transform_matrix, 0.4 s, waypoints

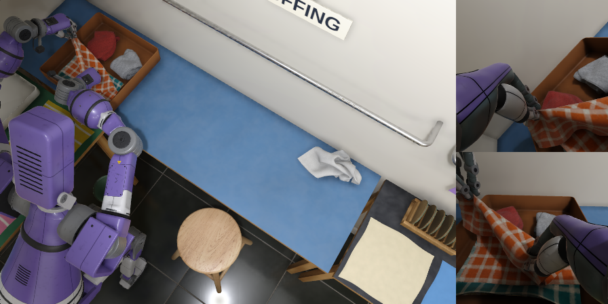R 581 293 858, 15 52 -84, 95 -31 -2, 0, tips 16 39 125, 22 50 126, 6 49 126, -12 47 122. L 683 403 943, 28 5 -96, -91 32 -25, 0, tips 13 -38 126, 21 -50 126, 7 -50 125, -13 -46 122. Base. Camera 156 -570 2126, 31 16 -93, 49 -87 1
right matrix: 0.273 0.950 0.149 0.581 0.799 -0.311 0.516 0.293 0.536 -0.022 -0.844 0.858; gripper: 0.000; thumb: 0.016 0.039 0.125; index: 0.022 0.050 0.126; middle: 0.006 0.049 0.126; ring: -0.012 0.047 0.122
left matrix: -0.295 -0.915 0.276 0.683 -0.945 0.321 0.055 0.403 -0.139 -0.245 -0.959 0.943; gripper: 0.000; thumb: 0.013 -0.038 0.126; index: 0.021 -0.050 0.126; middle: 0.007 -0.050 0.125; ring: -0.013 -0.046 0.122
base: 0.000 0.000 0.000

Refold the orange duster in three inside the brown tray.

right matrix: 0.258 0.954 0.152 0.583 0.825 -0.299 0.480 0.288 0.503 0.002 -0.864 0.867; thumb: 0.020 0.077 0.104; index: 0.018 0.027 0.114; middle: 0.005 0.036 0.119
left thumb: 0.020 -0.080 0.103; index: 0.019 -0.026 0.114; middle: 0.005 -0.038 0.119
